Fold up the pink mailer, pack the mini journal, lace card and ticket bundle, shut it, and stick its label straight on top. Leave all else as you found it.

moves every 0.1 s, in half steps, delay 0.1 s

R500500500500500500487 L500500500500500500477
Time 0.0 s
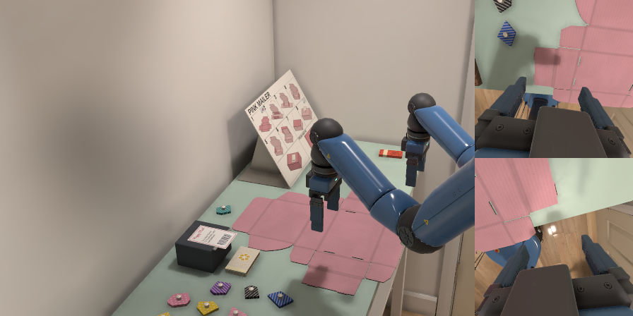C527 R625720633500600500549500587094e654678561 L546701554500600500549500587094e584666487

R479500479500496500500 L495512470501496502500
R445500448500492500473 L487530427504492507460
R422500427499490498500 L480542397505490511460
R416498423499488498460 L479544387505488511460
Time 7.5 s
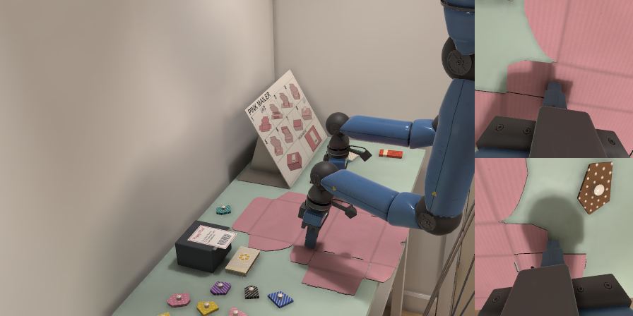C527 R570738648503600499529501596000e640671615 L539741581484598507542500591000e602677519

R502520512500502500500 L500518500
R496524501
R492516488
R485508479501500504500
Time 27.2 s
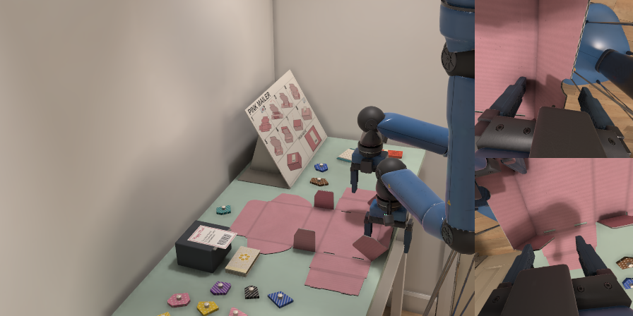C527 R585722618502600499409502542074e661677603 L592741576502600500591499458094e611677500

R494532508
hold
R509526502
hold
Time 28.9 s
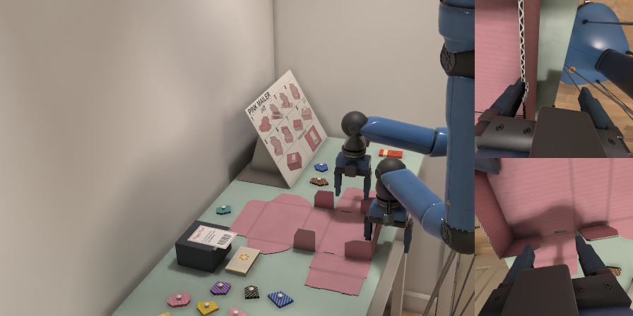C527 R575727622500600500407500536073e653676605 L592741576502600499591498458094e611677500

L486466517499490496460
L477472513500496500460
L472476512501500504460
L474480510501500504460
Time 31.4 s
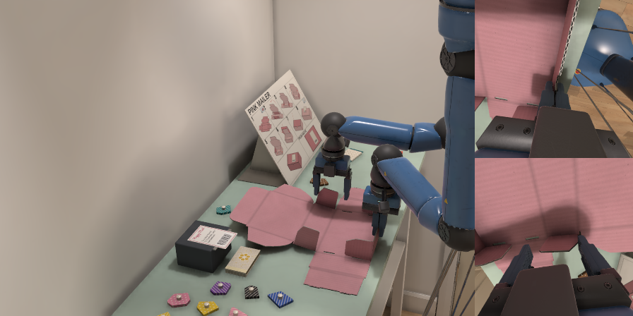C527 R562728628499600501407499537081e640672608 L586733580496600502592504462006e610677503

R558484477
R560498476
R558508478
R553516480
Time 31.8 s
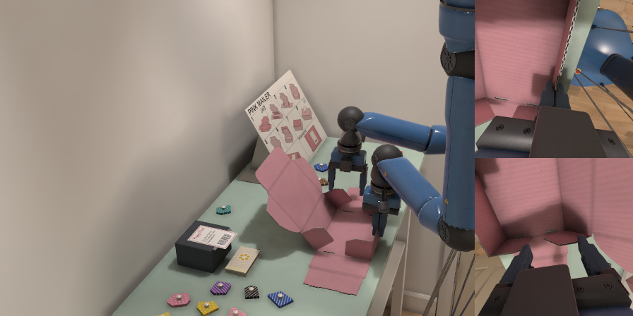C527 R573723623498600501407497537081e651676605 L586733580496600502592505462006e610677503

R542522486
R525522493
R510520497
R506520498
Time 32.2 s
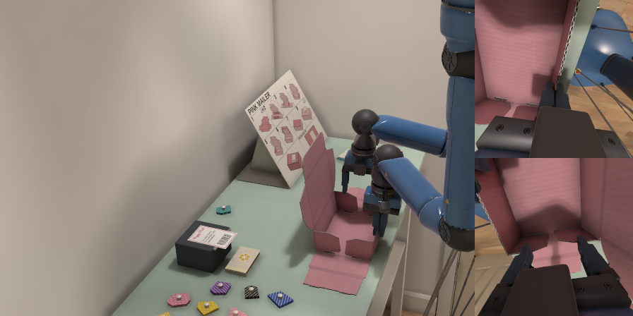C527 R581725620498600501407497537079e659677603 L586733580496600502592505462006e610677503

hold
hold
L497502503500500500500
hold
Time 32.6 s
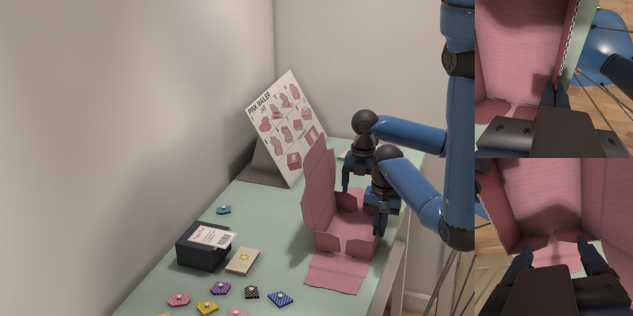C527 R581725620498600501407498537079e659677603 L586733580496600502592505462006e610677503

hold
hold
L499500502500500500500
hold
hold
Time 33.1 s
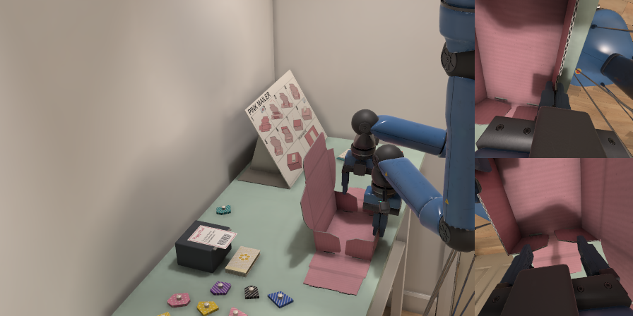C527 R581725620498600501407498537079e659677603 L586733580495600502592505461006e610677502

hold
L499500502499500498517
hold
hold
hold
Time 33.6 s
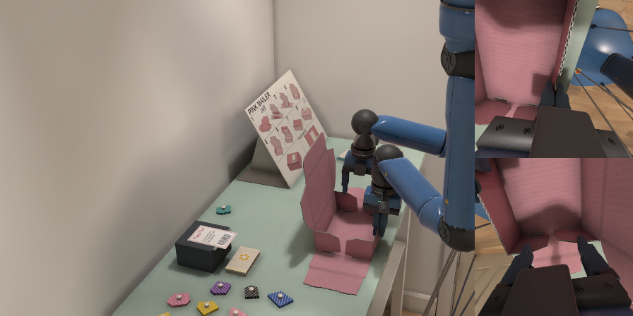C527 R581725620498600501407498537079e659677603 L586733580496600502592505461006e610677502

L498502501
R504520501
hold
hold
R504520501499500496492 L499494502500498500500
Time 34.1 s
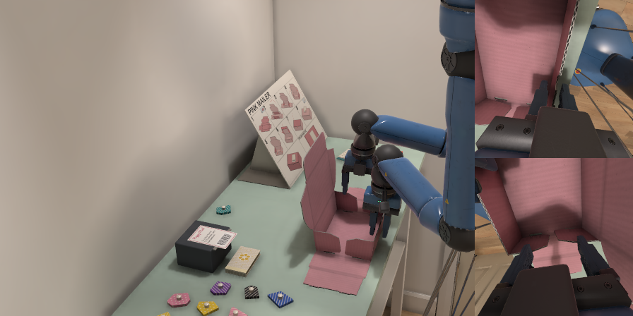C527 R581725620499600501407498537079e659677603 L586733580496600502592505461023e610677502

R506520500 L497464503498496501500
L494440500498492501503
L488442495499480498500
L481456491499468498506
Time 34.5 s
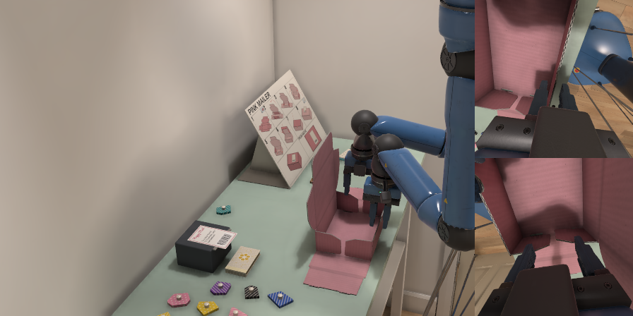C527 R581725620499600500407499537070e659677603 L586724580496600502594505466023e610677503

L474478489499456498500
L469494488501448498503
L467500487499444498500
L469500486499444498503
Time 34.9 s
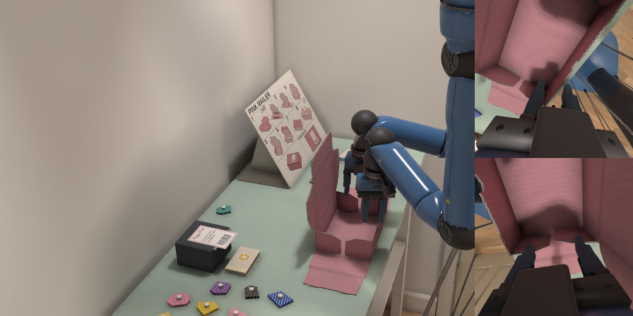C527 R581725620499600500407499537070e659677603 L580719577497600501600503501032e611677504

L469502486500446500500
L469502486500446500504
L469500486499444498500
L467500487501444498503
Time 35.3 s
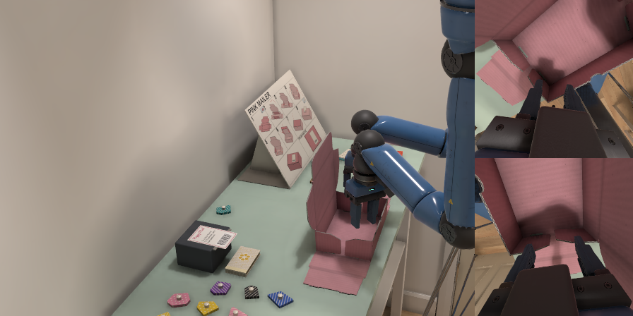C527 R581725620499600500407499537070e659677603 L574719574498600500592502538039e612677505

L467502487499446498500
L469506486499446498500
L467512489500446500500
L469526493500448500500
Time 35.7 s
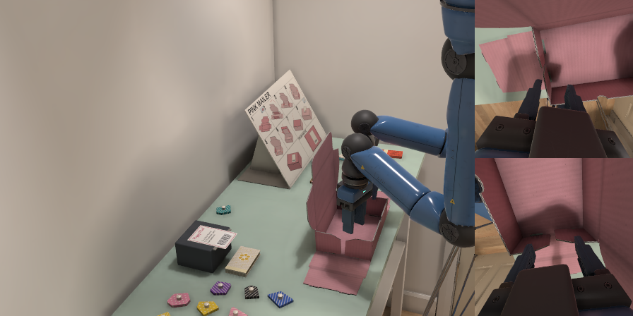C527 R581725620499600500407499537070e659677603 L566720570500600500564500577042e612677507

L474548497500458500500
L479568500500470500500
L488578502500486500500
L496576501500496500484
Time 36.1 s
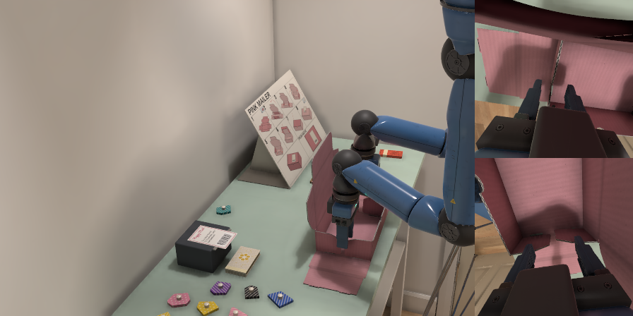C527 R581725620499600500407499537070e659677603 L561732569500600500540500592042e612677508

L499556498
L496534495500502500471
L497514497
hold
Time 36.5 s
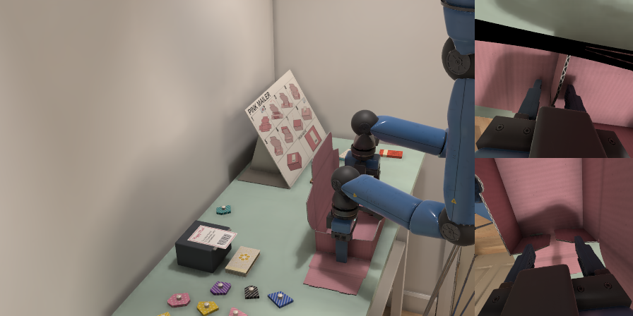C527 R581725620499600500407499537070e659677603 L561741569500600500539500592041e612677508

L498516499500500500500
hold
hold
L498514501499500498484
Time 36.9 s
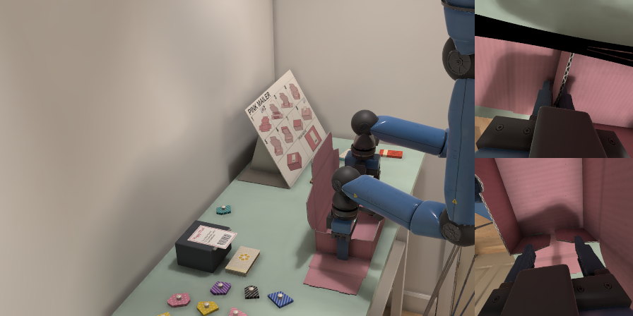C527 R581725620499600500407499537070e659677603 L561741568500600500539500592015e612677508

hold
L499516502500502500500
hold
R502510501
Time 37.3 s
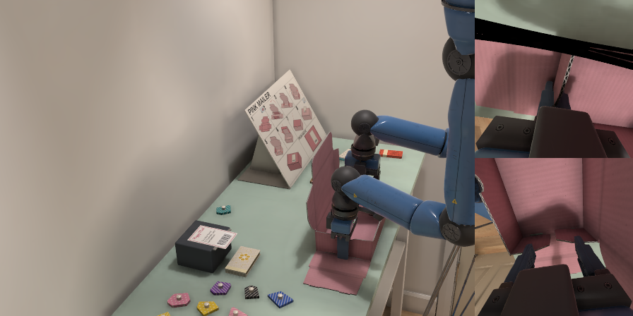C527 R581725620499600501407499537070e659677603 L560741568500600500539500592006e612677508

R505490503499502498500
R507472510499510498486
R513470530500530500500
R520484546500546500473
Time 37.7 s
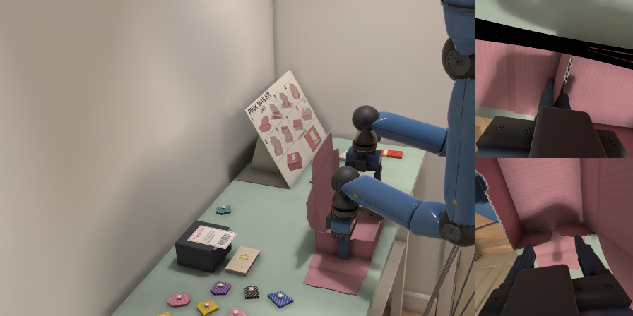C527 R583721622500600500410500543071e659677603 L560741568500600500540500592006e612678508

R524494553500552500500
R522498554500552500463
R522504552499552498500
R520506553499552498482
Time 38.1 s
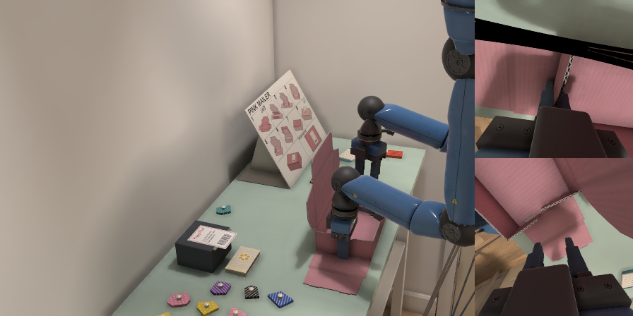C527 R588720632499600500430499571040e661677604 L560741568500600500540500592006e612677508

R520508553500554500500
R520510553500554500490
R520512553500552500500
R520512553502552499494
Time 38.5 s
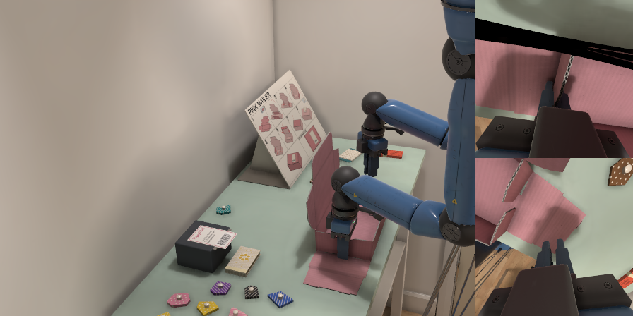C527 R593721643500600500465500594012e662677605 L560741568500600500540500592006e612677508

R520514553501552498500
R517524549499552498495
R512548540499552496500
R509564529498546494500
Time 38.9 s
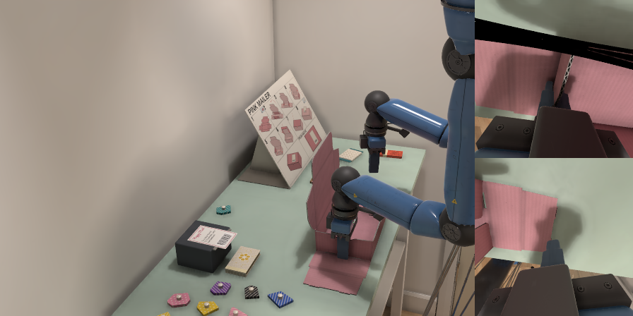C527 R598726655500600499510501600000e661677607 L560741568500600500540500592006e612677508

R503542516498526494500
R499514504501508498500
hold
hold
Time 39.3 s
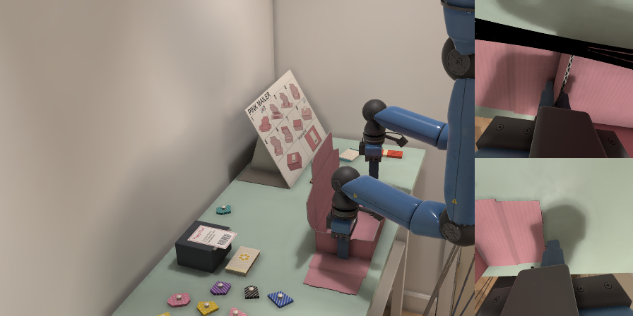C527 R599734658503600499527501596000e659677609 L560741568500600500540500592006e612677508

R495524504
R495548504
R497546503
R496530499
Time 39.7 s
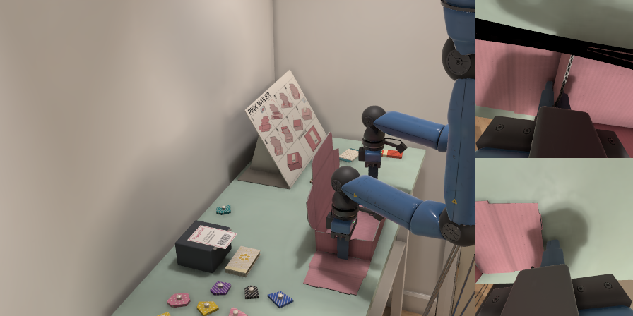C527 R599740658503600499526500596000e659677609 L560741568500600500540500592006e612677508

R492516488
R487506479501500504500
R490504482506500521500
R493498492516500539500
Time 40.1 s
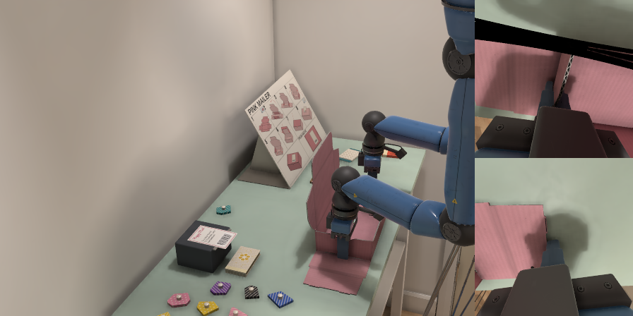C527 R598742656500600501527499596000e660677608 L560741568500600500540500592006e612677508

R496492493519500549500
R495488491518502547500
R494484487506516536500
R493480483494528521500
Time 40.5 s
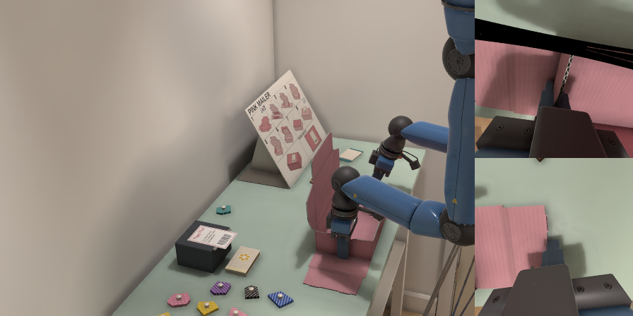C527 R598740656467593516531495595000e675677596 L560741568500600500540500592006e612677508

R490476482488518508500
R486472481485500500500
R477472471474494497500
R464476465462496499500
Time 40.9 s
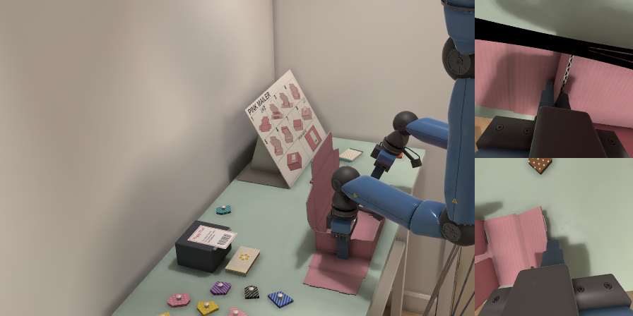C527 R596733652464593511540505591000e678677594 L560741568500600500539500592006e612677508

R452490464462498505500
R442506473470500513500
R447520489480502516500
R458526500492504517510
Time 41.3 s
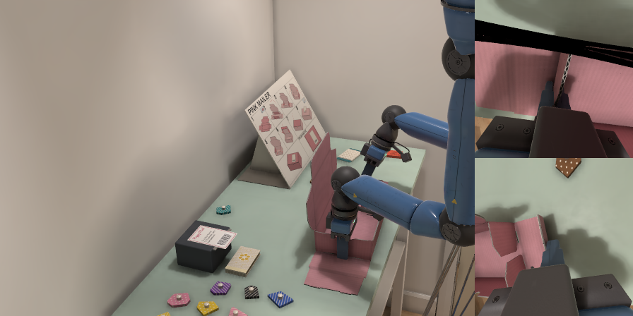C527 R586732646458590488538529588000e671678600 L560741568500600500539500592006e612677508

R473502493512506513508
R484472482533508511530
R484452475543506512500 L502516501
R487446470546504514540
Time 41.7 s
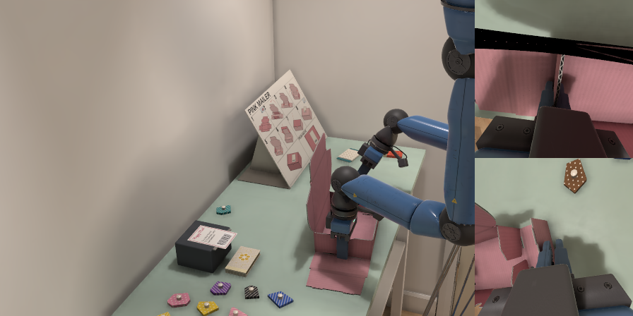C527 R582729645451587499539523589009e674678598 L560741568500600500540500592006e612677508

R484450467538502516540
R482460460525502515540
R475476451513502509531
R470492442506500505500
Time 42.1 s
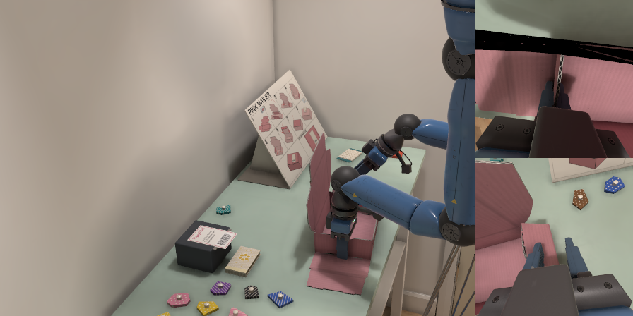C527 R579718636442578525540501592046e687676594 L560741568500600500540500592006e612677508

R470508442
R474522447
R481534464
R488544481499500498485
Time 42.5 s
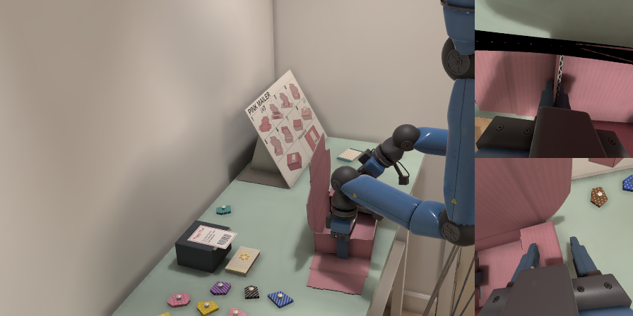C527 R574719625441576526540500592056e687676598 L560741568500600500540500592006e612677508

R494546495
R500544506500500500470
R506542513
R512552519503500495469
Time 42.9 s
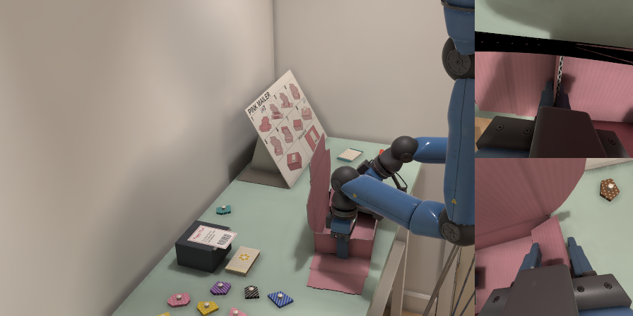C527 R572728622440576525540501592037e686676599 L560741569500600500540500592006e612677508

R506536521507500496500
R508532519508500493490
R506524515508502493500
R506522513
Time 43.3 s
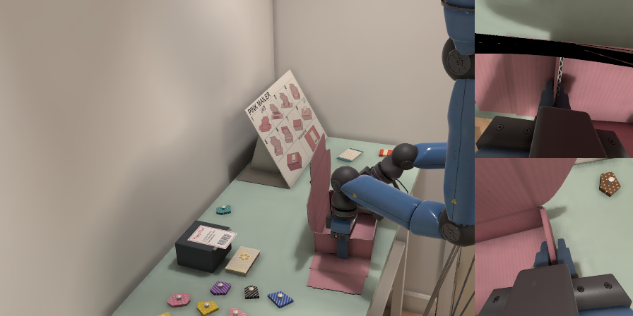C527 R573733624440575527538497592016e686676599 L560741569500600501540500592006e612677508

R506530513
R506538515
R507540517
R507538517
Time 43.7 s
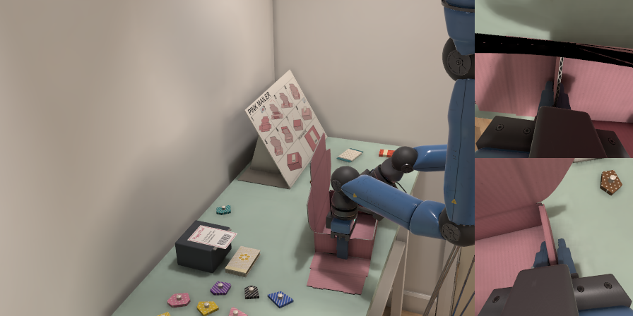C527 R573735624440575527537496593017e686676599 L560741569500600501540500592006e612677508

R507542517
R508544519
R508542519
hold
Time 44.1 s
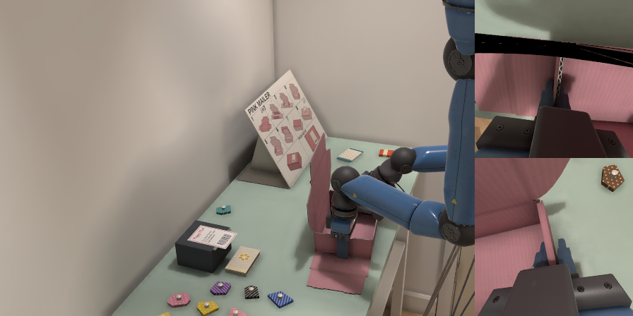C527 R574737624442577527538496593017e685676599 L560741569500600501540499592006e611677508

hold
R503522512499506502492 L502508499
R502508506493506504500 L501502502498500499511
R500504506
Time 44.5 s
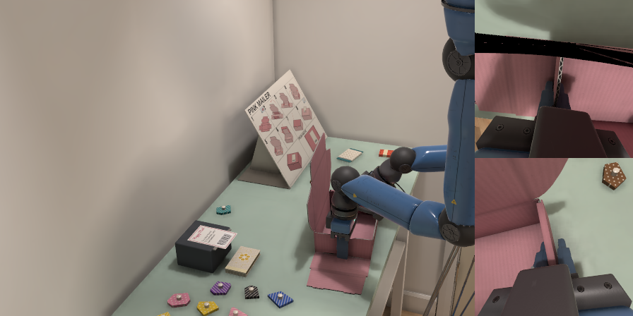C527 R574737624442578525538499592016e685676599 L560741569500600500540500592006e611678508

R500504508501502504504
hold
R500504506504504505504 L502496499
R499502504 L502466499
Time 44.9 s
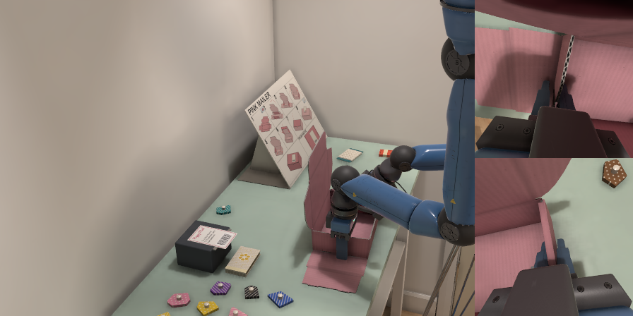C527 R574737625442578524538500592014e685676598 L560741569500600500540500592017e612678508

R499500502 L499432502
R499500502 L498418501
R499498504 L498424492500502500492
R505498517 L482456460499508498500
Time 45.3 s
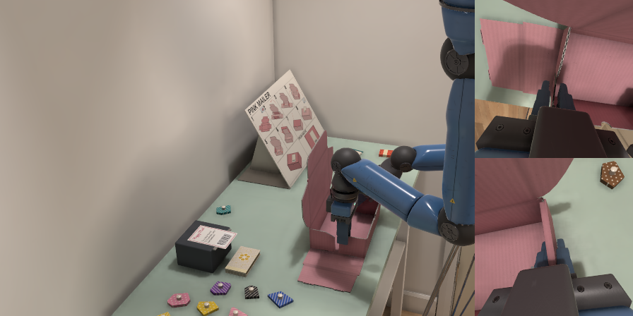C527 R574737625441577525539500592013e686676598 L560729569500600500540500592017e611678508

R512500532 L465488423499514496483
R515500537 L459506406499516496500
R517500535 L462516407499514496500
R512504528 L466542420498510499500
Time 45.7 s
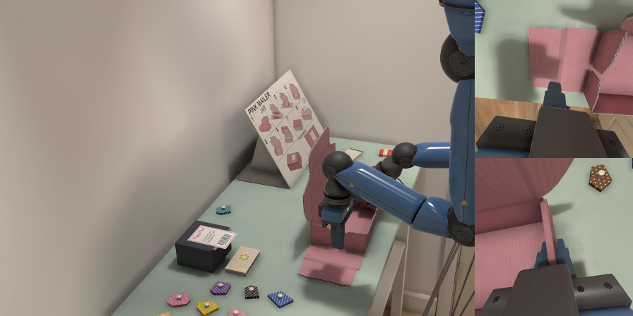C527 R577737631441577525539501592013e687676597 L553724552503600500548499587000e615677507

R508508521 L474562439498506499500
R503508512 L485546465
R502508506
hold
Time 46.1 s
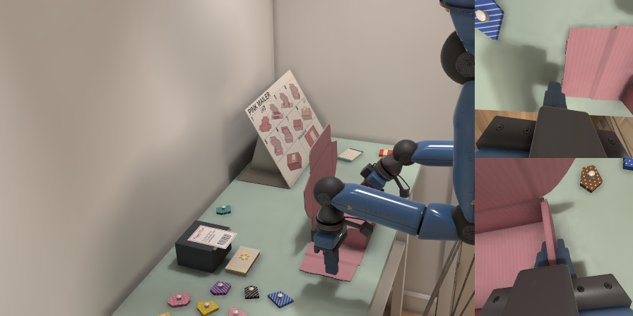C527 R578737635442577525540500592013e687676595 L549733542504600499552498586000e618677508

hold
hold
hold
L488514508500502500500
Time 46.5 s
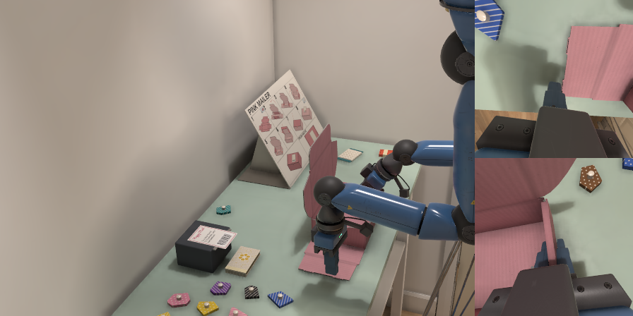C527 R578737635442577525540501591013e687676595 L548733541504600499552499586000e618677508

L475526516500504500500
L470530519
L472528517500502500500
L484526509
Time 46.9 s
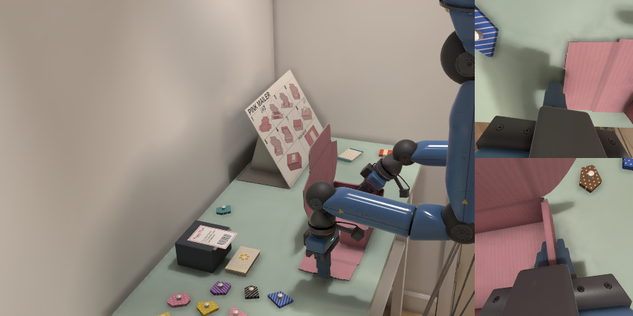C527 R578737635442578525540500591013e687676595 L543739544504600499553499585000e614677510

L497524505501502502500
L506516515
L511506524501500504500
L511504522510500520500
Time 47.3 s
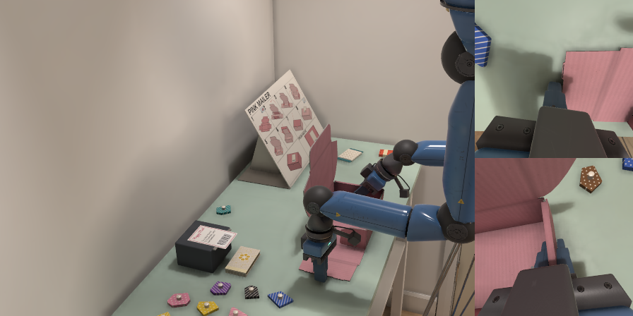C527 R578737635441577525540500592013e686676595 L542742546502600499554500584000e611677511

L506498513520500538500
L505492511524502545500
L506488513524498545500
L508482514523482529500
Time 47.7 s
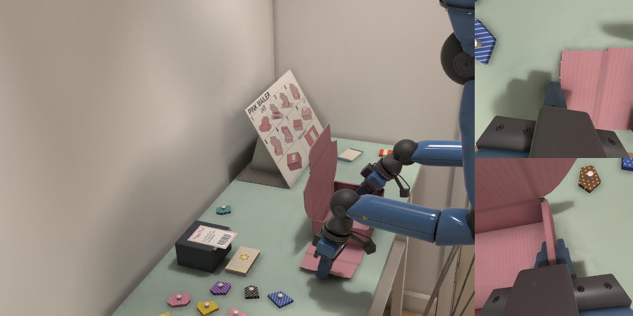C527 R579737636442578525540500592013e687676595 L543741548474596511553505585000e625676503

L509478516522472510500
L507474517516482497500
L506470519509500489500
L506470534515506479500
